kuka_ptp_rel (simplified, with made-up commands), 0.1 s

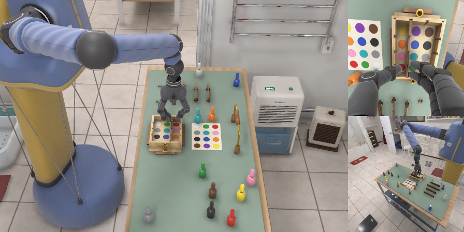R joints 113 30 -122 118 -63 10 -22, 658 -122 89, -2 1 -100, -96 -28 2, 19, tips 0 -22 176, 15 20 178, -15 20 178. Torso joints 690. Base. Camera 1113 -1449 1309, -24 71 -66, 95 32 0

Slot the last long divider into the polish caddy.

PTP_REL {A1 -0.27, A2 -1.97, A3 0.86, A4 -0.19, A5 0.10, A6 -0.02, A7 1.73}
GRIP(19.9)
